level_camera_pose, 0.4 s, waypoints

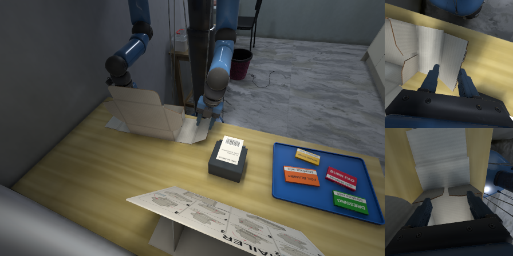R -314 552 629, 0 100 1, 26 -1 97, 81. L 10 566 526, -22 97 -1, 94 21 -28, 44. Base. Camera 635, -6 75 66, 100 7 0
R422638407500600501526499597081 L503642381478597499594521472044 B500500500

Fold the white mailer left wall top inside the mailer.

R422642407501600502526498597082 L520649376498600495596501472046
